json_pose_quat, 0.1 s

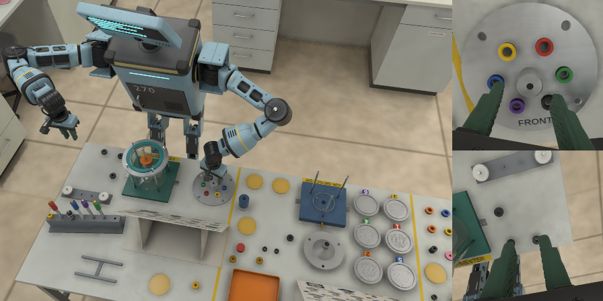R 389 -275 311, 0 1 -100, -1 -100 -1, 26. L 329 308 76, 0 0 -100, -32 -95 0, 52. Base. Camera 1203 547 1539, -58 -12 -81, -21 98 0
{"right": {"position": [0.389, -0.275, 0.311], "rotation": [0.003, -1.000, 0.003, 0.002], "gripper": 0.026}, "left": {"position": [0.329, 0.308, 0.076], "rotation": [0.002, 0.987, -0.162, 0.001], "gripper": 0.052}, "base": [0.000, 0.000, 0.000]}

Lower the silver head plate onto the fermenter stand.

{"right": {"position": [0.389, -0.275, 0.310]}, "left": {"position": [0.328, 0.314, 0.069], "rotation": [0.001, 0.987, -0.163, 0.001]}}
